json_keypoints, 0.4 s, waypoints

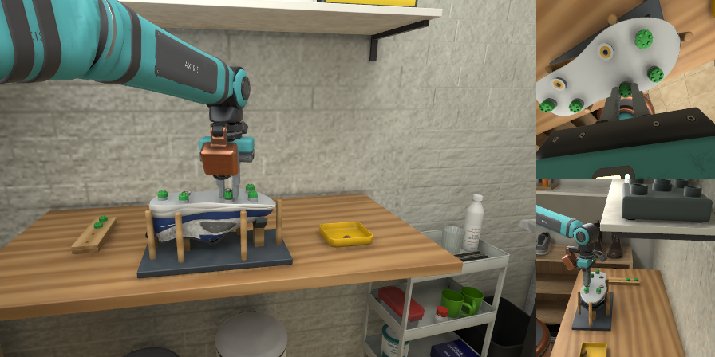R 621 -120 168, 0 0 -100, 3 -100 0, 20. Camera -71 -269 398, 96 8 -27, 9 -100 1
{"arm": {"points": [620.4, -120.5, 287.8, 620.1, -100.4, 167.8, 621.2, -140.6, 167.8]}}

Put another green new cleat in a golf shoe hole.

{"arm": {"points": [621.5, -120.6, 285.2, 621.6, -110.3, 165.2, 621.7, -130.4, 165.2]}}
